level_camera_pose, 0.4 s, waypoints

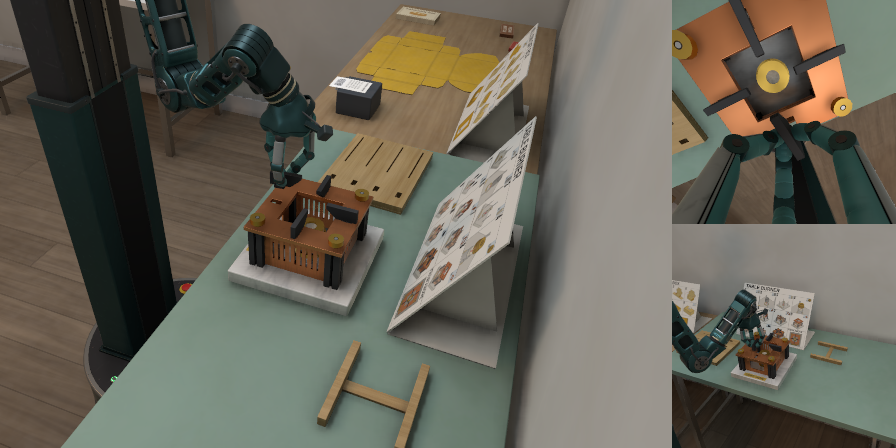R -63 588 887, -4 100 -7, -96 -6 -28, 4, tips 0 -6 151, 15 9 152, -5 3 151. Base. Camera 768, 3 62 78, 100 -5 0
R484647472496600493404494472004t500500500i500500500m500500500 B500500500

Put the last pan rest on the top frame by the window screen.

R483652470495600498402495482009t500517490i477487485m522487483
